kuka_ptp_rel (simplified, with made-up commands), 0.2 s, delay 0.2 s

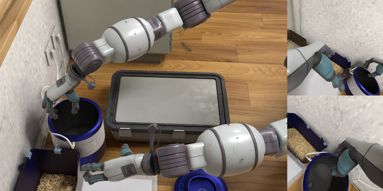R joints 81 39 -18 62 26 -58 29, 953 -598 277, -1 1 -100, 88 -48 -2, 50, tips 21 23 154, 30 93 155, 6 93 154. L joints 89 -10 -25 52 44 -44 24, 992 -276 358, -12 -78 -62, -99 11 5, 119, tips 21 14 152, 30 -130 154, 6 -130 154. Torso joints 25. Camera 1369 351 1396, -45 -53 -72, -76 65 -1

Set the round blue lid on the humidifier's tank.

R: PTP_REL {A1 -2.81, A2 0.87, A3 0.89, A4 4.53, A5 -1.47, A6 -0.51, A7 2.32}
R: GRIP(49.8)
